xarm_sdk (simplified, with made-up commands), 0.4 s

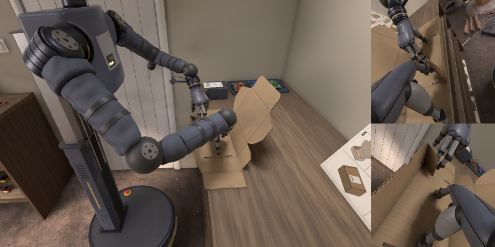R 499 -39 874, 2 4 -100, 0 100 4, 96, tips 15 -13 123, 23 105 125, 6 106 125, -10 40 66, -21 39 60. L 425 141 908, 1 0 -100, -37 93 0, 96, tips 15 12 123, 24 -104 125, 6 -107 125, -10 -40 66, -21 -39 60. Base. Camera 398 -736 1439, -3 83 -55, 100 0 -5
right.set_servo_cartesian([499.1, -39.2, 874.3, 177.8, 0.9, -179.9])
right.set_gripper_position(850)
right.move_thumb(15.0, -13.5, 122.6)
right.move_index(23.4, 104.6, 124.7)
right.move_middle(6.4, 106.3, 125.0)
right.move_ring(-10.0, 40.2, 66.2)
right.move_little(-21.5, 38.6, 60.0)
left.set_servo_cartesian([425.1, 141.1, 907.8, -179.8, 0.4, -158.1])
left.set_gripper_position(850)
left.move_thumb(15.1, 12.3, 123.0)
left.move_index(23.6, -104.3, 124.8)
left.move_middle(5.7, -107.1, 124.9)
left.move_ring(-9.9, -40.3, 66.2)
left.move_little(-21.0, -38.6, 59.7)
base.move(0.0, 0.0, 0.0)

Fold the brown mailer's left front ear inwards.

right.set_servo_cartesian([497.8, -42.6, 858.2, 179.1, 0.3, -179.6])
right.set_gripper_position(788)
right.move_thumb(13.1, -2.5, 125.5)
right.move_index(24.2, 105.5, 124.8)
right.move_middle(6.2, 96.1, 127.2)
right.move_ring(-10.0, 40.3, 66.4)
right.move_little(-21.2, 38.6, 60.1)
left.set_servo_cartesian([402.9, 120.8, 897.8, -179.9, -0.3, -158.1])
left.move_thumb(15.1, 12.0, 123.1)
left.move_index(24.2, -106.8, 123.4)
left.move_middle(6.5, -106.7, 124.8)
left.move_ring(-10.1, -40.6, 66.4)
left.move_little(-21.1, -39.0, 59.8)
